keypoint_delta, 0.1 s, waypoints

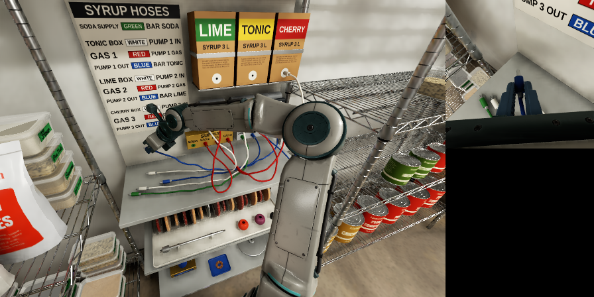R -263 381 564, -64 70 32, 44 -1 90, 13. Base. Head -23 34. Camera 531, 0 56 83, 100 0 0

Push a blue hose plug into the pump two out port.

R540438474506500513495501488 B500500500 E505503
